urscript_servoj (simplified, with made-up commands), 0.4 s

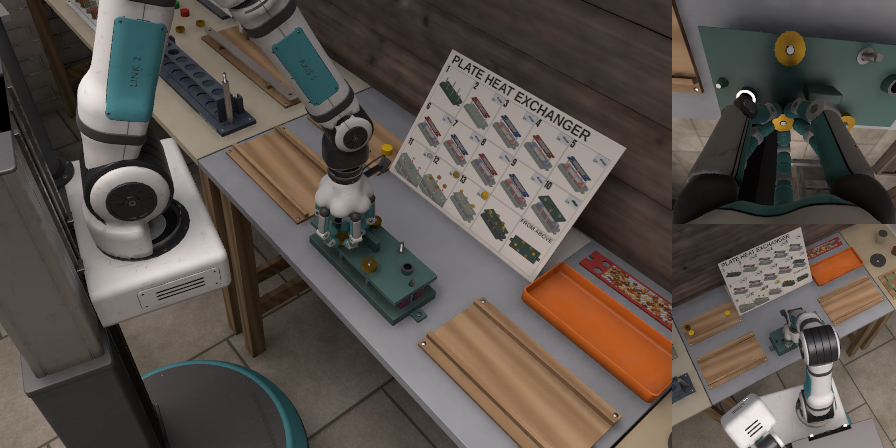R joints 4 11 140 -1 29 123, 400 -27 90, 1 -1 -100, -61 -80 0, 21, tips 0 -18 146, 15 -7 146, 12 13 146, -12 16 147, -18 -6 146. Torso joints 667. Base. Camera 50 -701 886, 31 63 -71, 90 -43 2
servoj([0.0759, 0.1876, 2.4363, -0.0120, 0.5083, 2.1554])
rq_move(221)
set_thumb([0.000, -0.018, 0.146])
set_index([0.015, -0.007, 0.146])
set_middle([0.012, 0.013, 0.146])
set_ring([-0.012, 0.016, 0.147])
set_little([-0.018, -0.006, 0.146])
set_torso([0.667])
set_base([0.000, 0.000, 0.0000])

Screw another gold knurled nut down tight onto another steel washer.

servoj([0.0498, 0.1253, 2.5213, -0.0980, 0.3799, 1.9591])
rq_move(218)
set_thumb([0.000, -0.019, 0.146])
set_index([0.016, -0.007, 0.146])
set_middle([0.012, 0.014, 0.147])
set_ring([-0.012, 0.017, 0.147])
set_little([-0.020, -0.006, 0.146])
set_base([0.000, 0.000, -0.0004])
